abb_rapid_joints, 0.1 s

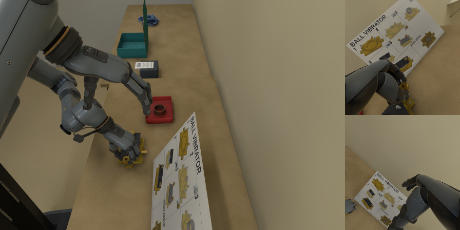R joints 75 73 -30 112 -101 101 -129, 483 -148 473, 0 0 -100, 100 0 0, 96, tips 17 -13 122, 29 106 123, 6 107 125, -18 107 121. L joints 20 32 -57 125 6 -79 50, 446 -6 100, 0 -2 -100, -93 38 -1, 19, tips 17 -29 123, 25 -65 125, 6 -64 124, -13 -41 57. Torso joints 751. Base. Camera 551 -532 778, 9 73 -68, 99 -13 -1
T_ROB_R: MoveAbsJ [75.0,73.3,-30.4,111.9,-100.6,100.9,-129.2], vmax, fine, tool0;
T_ROB_R: g_MoveTo 96.0;
T_ROB_R: Set_thumb [16.8,-12.7,121.9];
T_ROB_R: Set_index [29.1,106.0,123.5];
T_ROB_R: Set_middle [5.6,107.0,124.6];
T_ROB_R: Set_ring [-18.0,106.8,121.1];
T_ROB_L: MoveAbsJ [19.6,31.5,-57.3,124.5,6.3,-78.7,50.1], vmax, fine, tool0;
T_ROB_L: g_MoveTo 19.3;
T_ROB_L: Set_thumb [16.9,-28.8,123.0];
T_ROB_L: Set_index [25.1,-64.9,124.5];
T_ROB_L: Set_middle [5.6,-64.3,124.1];
T_ROB_L: Set_ring [-13.4,-41.4,57.1];
Set_torso [751.1];
Set_base [0.0,0.0,0.0];

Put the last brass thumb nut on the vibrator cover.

T_ROB_R: MoveAbsJ [74.8,73.3,-30.4,112.0,-100.6,100.8,-129.2], vmax, fine, tool0;
T_ROB_L: MoveAbsJ [16.2,27.7,-56.9,123.5,-4.8,-90.1,64.8], vmax, fine, tool0;
T_ROB_L: g_MoveTo 4.5;
T_ROB_L: Set_thumb [17.8,-41.8,119.6];
T_ROB_L: Set_index [24.1,-57.3,122.3];
T_ROB_L: Set_middle [5.6,-58.3,122.0];
T_ROB_L: Set_ring [-13.3,-41.9,56.6];
Set_torso [752.0];
